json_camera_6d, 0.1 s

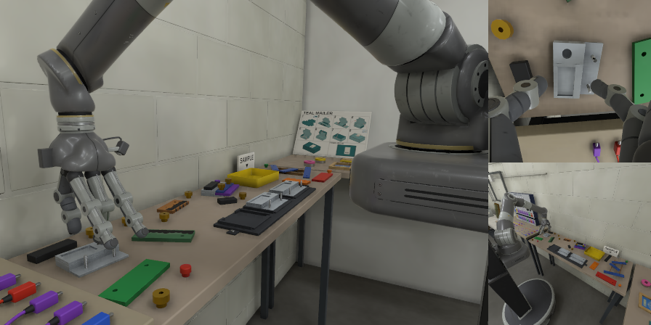R -290 119 604, 1 99 16, 82 8 -56, 59, tips 0 -42 176, 30 119 162, 0 39 178, -30 123 159. Base. Camera 1085, 1 -99 -17
{"arm": {"position": [-0.290, 0.119, 0.604], "rotation": [0.569, -0.139, 0.811, 0.822, 0.079, -0.563], "gripper": 0.059, "thumb": [0.000, -0.042, 0.176], "index": [0.030, 0.119, 0.162], "middle": [0.000, 0.039, 0.178], "ring": [-0.030, 0.123, 0.159]}, "base": [0.000, 0.000, 0.000]}

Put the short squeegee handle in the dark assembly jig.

{"arm": {"position": [-0.290, 0.123, 0.606], "rotation": [0.568, -0.134, 0.812, 0.823, 0.082, -0.562], "gripper": 0.059, "thumb": [0.000, -0.042, 0.176], "index": [0.030, 0.124, 0.158], "middle": [0.000, 0.039, 0.178], "ring": [-0.030, 0.125, 0.157]}, "base": [0.000, 0.000, 0.000]}
